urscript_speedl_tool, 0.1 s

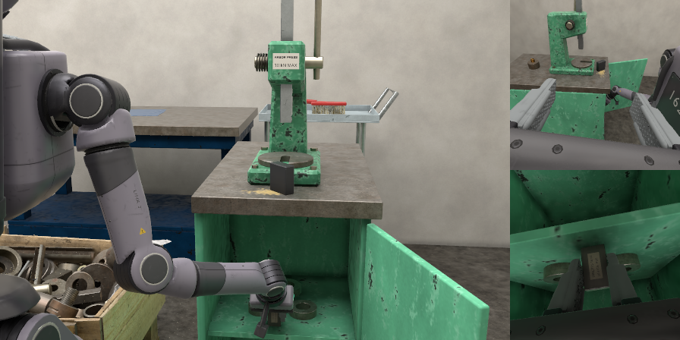R 45 628 1167, 7 75 66, -99 0 11, 31. L -552 7 1240, 98 20 -7, -10 16 -98, 94. Camera 1121, 0 23 97, 100 0 0

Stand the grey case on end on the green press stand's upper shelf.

speedl(in_tool([0.000, 0.000, 0.000, 0.00, 0.00, 0.00]), a=5) # right
rq_move(192) # right
speedl(in_tool([0.000, 0.000, 0.000, 0.00, 0.00, 0.00]), a=5) # left
rq_move(0) # left
